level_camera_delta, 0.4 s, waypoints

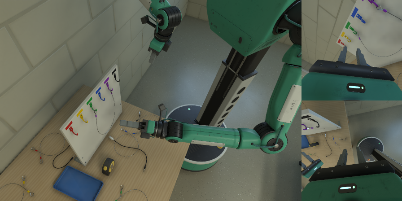R 46 591 677, -20 98 8, 42 1 91, 30. L -71 691 397, -99 -11 9, -6 90 43, 30. Base. Camera 1778, 5 80 60, 100 -6 0

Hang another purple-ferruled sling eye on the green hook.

R500500501500500501500 L503500499501500500500 B500500500
